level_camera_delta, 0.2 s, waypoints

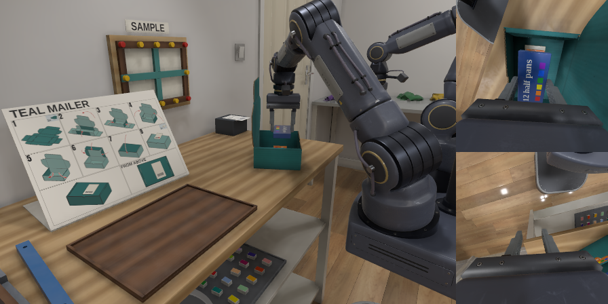R 519 239 1078, 0 100 1, -71 0 -70, 40. L 186 262 1028, 0 100 0, -98 0 18, 58. Base. Camera 380, -1 32 95, 100 2 0

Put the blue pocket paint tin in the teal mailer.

R500500500 L499500505501500500497 B500500500
